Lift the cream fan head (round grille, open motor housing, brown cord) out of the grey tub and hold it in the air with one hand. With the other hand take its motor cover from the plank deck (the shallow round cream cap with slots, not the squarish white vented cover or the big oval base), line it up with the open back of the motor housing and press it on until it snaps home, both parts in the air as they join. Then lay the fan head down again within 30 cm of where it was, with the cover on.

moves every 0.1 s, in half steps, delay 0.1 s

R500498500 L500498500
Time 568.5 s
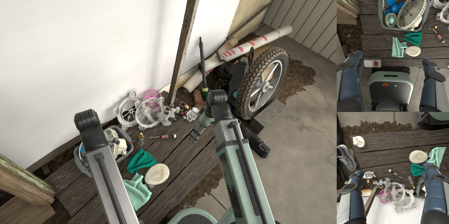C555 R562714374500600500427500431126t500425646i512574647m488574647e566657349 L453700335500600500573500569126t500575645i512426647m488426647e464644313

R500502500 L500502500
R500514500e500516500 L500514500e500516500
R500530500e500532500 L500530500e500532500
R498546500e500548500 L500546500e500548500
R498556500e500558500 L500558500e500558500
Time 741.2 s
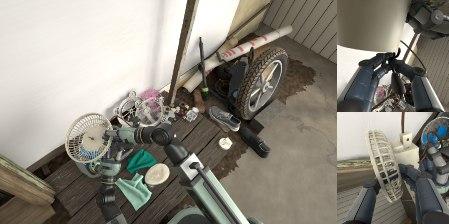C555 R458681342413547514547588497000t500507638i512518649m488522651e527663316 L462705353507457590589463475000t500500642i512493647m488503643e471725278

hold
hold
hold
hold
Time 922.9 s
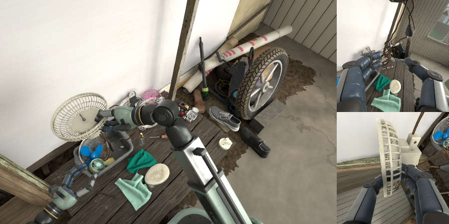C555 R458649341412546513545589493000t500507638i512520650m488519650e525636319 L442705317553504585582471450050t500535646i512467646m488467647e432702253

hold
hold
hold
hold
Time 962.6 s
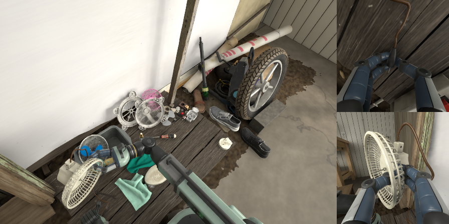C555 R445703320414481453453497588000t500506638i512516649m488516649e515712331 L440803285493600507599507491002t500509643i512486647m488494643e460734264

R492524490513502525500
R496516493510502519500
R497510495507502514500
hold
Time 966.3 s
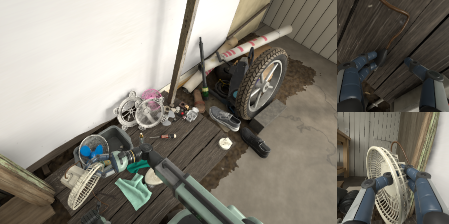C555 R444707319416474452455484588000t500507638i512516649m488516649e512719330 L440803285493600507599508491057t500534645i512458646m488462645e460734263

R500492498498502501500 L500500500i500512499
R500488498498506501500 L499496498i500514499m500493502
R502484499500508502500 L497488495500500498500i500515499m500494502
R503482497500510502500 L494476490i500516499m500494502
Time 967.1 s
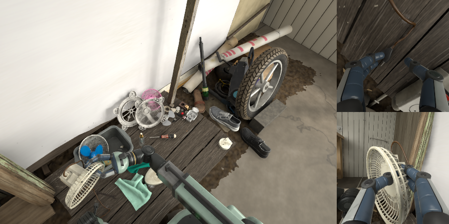C555 R444704318412474461464484592000t500507638i512516649m488516649e516715324 L437796282495599509599506491050t500534645i512474645m488460648e456727258

R503480497499512504500 L445420452525500487500i500494501
R503480497499512504500 L436414448530500486500
R503480497498514501500 L434410448532500485500
R505482497500512502500 L439404453534500485500i500499500
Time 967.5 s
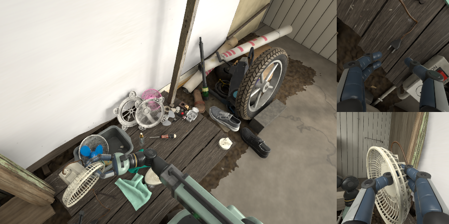C555 R445701318409473468471484594000t500507638i512516649m488516649e519713320 L427781274503597525600499491050t500534645i512468647m488466647e444716243

R503484497500510502500 L446398459536502488500
R502488499500508502500 L454390469537504492500
R500490498 L460386476536506496500
L465382482536506496500
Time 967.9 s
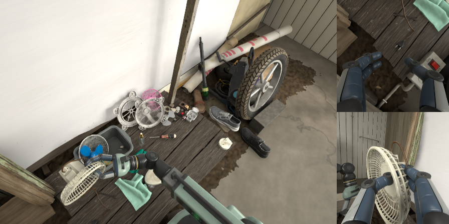C555 R445699318407474473477484596000t500507638i512516649m488516649e520712317 L418763267510588546599494489050t500534645i512467647m488466647e434706229

L469380485535506498500
L475380492535508498500
L484382500535508500500
L495382513536510502500
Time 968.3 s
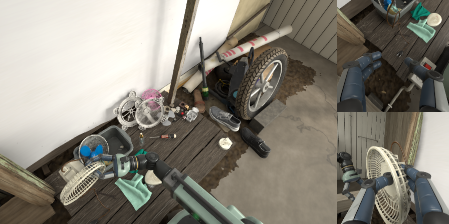C555 R445699318407474474477484596000t500507638i512516649m488516649e520711317 L412741265513576563599496484050t500534645i512467647m488466647e428694220

L505384524536510506500
L513384534537510509500
L520386539537510510500
L527388543537510510500
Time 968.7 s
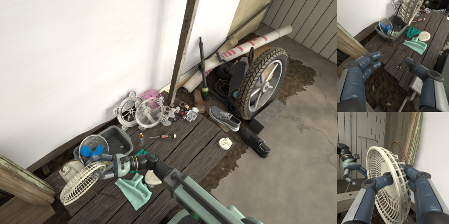C555 R445699318407474474477484596000t500507638i512516649m488516649e520711317 L413720270515561578597505478050t500534645i512467647m488466647e429685217

L532394546537510510500
L537408545532510512500
L536426541528508511500
L530448531521506509500
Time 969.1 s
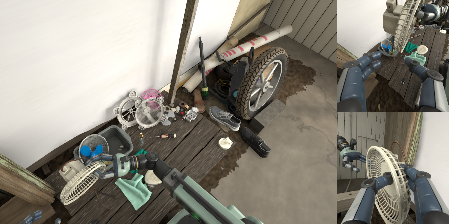C555 R445699318407474474477484596000t500507638i512516649m488516649e520711317 L419702277516546588595517474050t500534645i512467647m488466647e433679219

L522464521515504506500
hold
L507492506
hold
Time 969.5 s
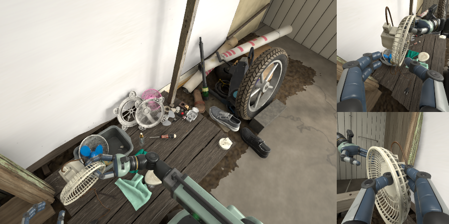C555 R445699318407474474477484596000t500507638i512516649m488516649e520711317 L422696281516539591594522474050t500534645i512467647m488466647e436678220

hold
hold
L503504513t500496500i500505500m500506499
L506512528
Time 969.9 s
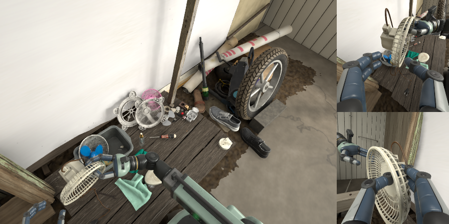C555 R445699318407474474477484596000t500507638i512516649m488516649e520711317 L422696282517538591594522474048t500533645i512468647m488468647e436678220

L510520547500498498500t500496500m500505500
L513526560499498498500t500491499i500507499m500506499
L515528567499498498500t500499500i500501500m500500501
L514528563499498498500m500499500
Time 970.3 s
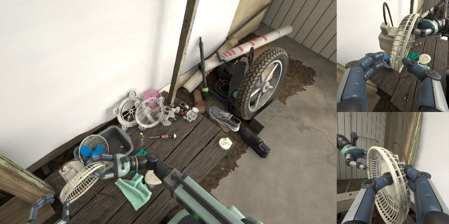C555 R445699318407474474477484596000t500507638i512516649m488516649e520711317 L425700292517539591594521474035t500527645i512474646m488474646e437682228

L511522552
L509516541
L507512530
L505508522
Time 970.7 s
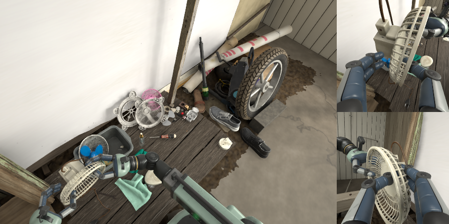C555 R445699318407474474477484596000t500507638i512516649m488516649e520711317 L426704300516539591595520475040t500529645i512473647m488472646e439685235

hold
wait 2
L500498500t500496500i500505500m500504500
hold
Lt500496500i500505500m500504500
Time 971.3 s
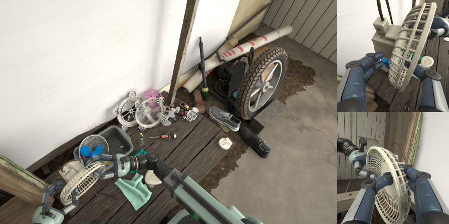C555 R445699318407474474477484596000t500507638i512516649m488516649e520711317 L426705301516539591595520475036t500528645i512475647m488474646e439685236

Lt500496500i500505500m500504500
Lt500496500i500505500m500504500
Lt500496500i500505500m500504500
Lt500496500i500505500m500504500
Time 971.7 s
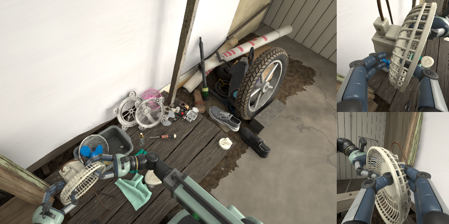C555 R445699318407474474477484596000t500507638i512516649m488516649e520711317 L426705301516539591595520475026t500523645i512481647m488478646e439685236

Lt500496500i500505500m500504500
Lt500496500i500505500m500504500
Lt500496500i500505500m500504500
Lt500496500i500505500m500504500
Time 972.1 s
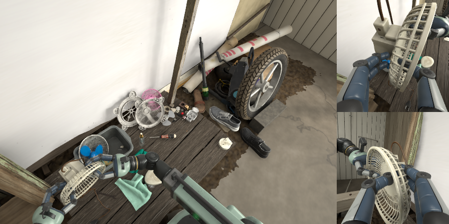C555 R445699318407474474477484596000t500507638i512516649m488516649e520711317 L426705301516539591595520475016t500518645i512486647m488483646e439685236

Lt500496500i500506499m500504500
Lt500496500i500506499m500504500
Lt500496500i500506499m500504500
Lt500496500i500506499m500504500
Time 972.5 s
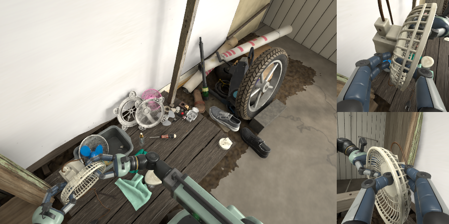C555 R446699318407474474477484596000t500507638i512516649m488516649e521711317 L426705301516539591595520475008t500513645i512489647m488487646e439685236

Lt500496500i500506499m500504500
Lt500501500i500506499m500504500
R499494498 Lm500505500
Li500502499m500505500
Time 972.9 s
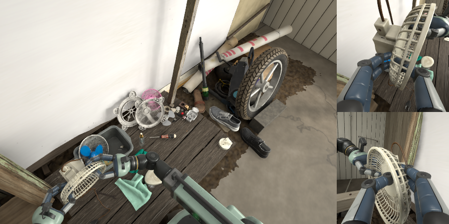C555 R446699318407474474477484596000t500507638i512516649m488517649e521711317 L426705301516539591595520475003t500512646i512491648m488492647e439685236

Lt500486494i500511495m500509496
Lt500473486i500521489m500518490
Lt500465477i500529483m500525484
Lt500468478i500526485m500526483
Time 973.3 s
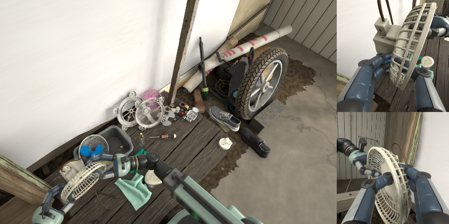C555 R446698318407474474477484596000t500507638i512517649m488516649e521711317 L426705301516539591595520475000t500509645i512495646m488494646e439685236

Lt500468478i500526485m500527483
hold
hold
R498496500497498505500 L504496501496498501500
R498498500492496508500 L504492499490496506500
